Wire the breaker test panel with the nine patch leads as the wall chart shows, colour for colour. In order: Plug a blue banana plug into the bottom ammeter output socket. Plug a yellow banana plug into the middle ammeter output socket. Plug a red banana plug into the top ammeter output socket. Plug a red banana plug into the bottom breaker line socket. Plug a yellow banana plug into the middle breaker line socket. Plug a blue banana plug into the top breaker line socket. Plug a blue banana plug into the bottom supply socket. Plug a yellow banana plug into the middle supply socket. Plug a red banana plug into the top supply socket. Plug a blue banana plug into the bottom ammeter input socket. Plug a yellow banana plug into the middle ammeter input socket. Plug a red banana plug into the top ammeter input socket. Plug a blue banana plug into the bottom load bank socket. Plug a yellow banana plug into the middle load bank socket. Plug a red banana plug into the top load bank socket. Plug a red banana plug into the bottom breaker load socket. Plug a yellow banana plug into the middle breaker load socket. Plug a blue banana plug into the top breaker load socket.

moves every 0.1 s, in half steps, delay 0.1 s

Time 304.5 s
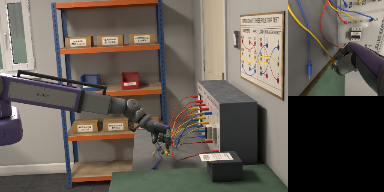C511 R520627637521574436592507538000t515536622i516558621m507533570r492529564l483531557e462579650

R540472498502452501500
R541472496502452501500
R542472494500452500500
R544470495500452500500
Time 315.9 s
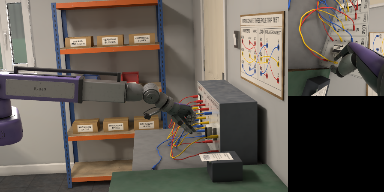C511 R542608637552573457558506581005t515531622i515565623m506537587r492531579l482532570e476564634

R445534504501554498500r500500499
R447538504501554498500
R447544504500554500500
R448546502498556499500
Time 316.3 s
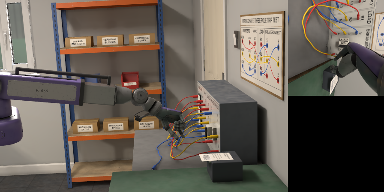C511 R530616637533574442584505554005t515530622i516565623m506537587r492531578l482532570e467571646

R450546500498556499500
R451546501500554500500
R450548500500554500500
R450546500500556500500
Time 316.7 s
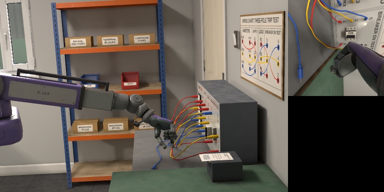C511 R519625637510574434598504519005t515530622i516565623m506537587r492531578l482532570e464579657

R452546500500554500500
R455542499500550500500
R462534499499540502500
R474524500501528503500
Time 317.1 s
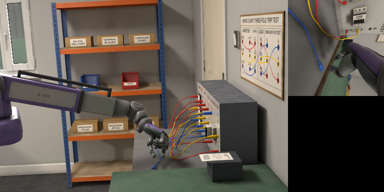C511 R509634637487575435598503483005t515530622i516564623m506537587r492531578l482532570e465587664

R487514498501516503500
R494506498
hold
hold
